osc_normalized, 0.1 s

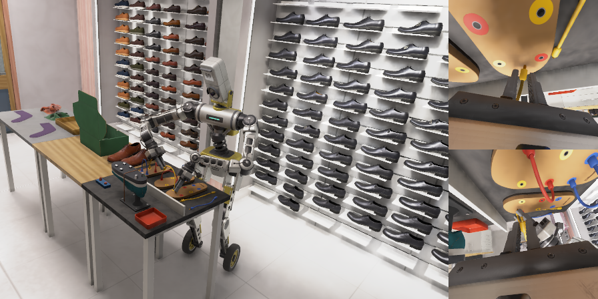R 450 -132 135, 11 70 -71, -99 17 1, 11. L 495 -8 50, 53 -24 -81, 64 74 20, 19. Base. Camera 1879 913 944, -85 -39 -36, -45 89 10

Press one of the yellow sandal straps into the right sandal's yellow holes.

[0.000, 0.000, 0.000, 0.000, 0.000, 0.000, 1.00, 0.000, 0.000, 0.000, 0.000, 0.000, 0.000, 0.99, 0.000, 0.000, 0.000]
